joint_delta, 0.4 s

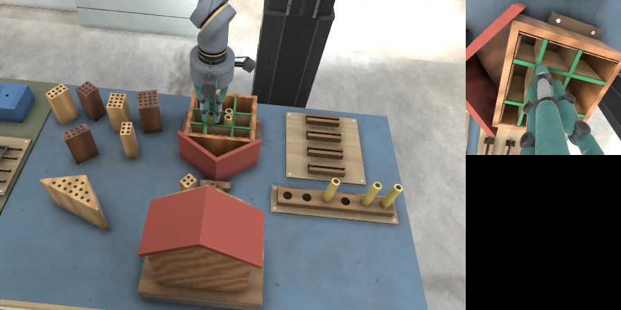R joints 48 -26 51 101 -9 33 0, 525 -259 922, 0 0 -100, -50 -86 0, 19. Torso joints 873. Base. Camera 1177 -196 1666, -58 0 -81, -8 100 6

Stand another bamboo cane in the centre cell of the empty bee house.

R500500511499504488503515
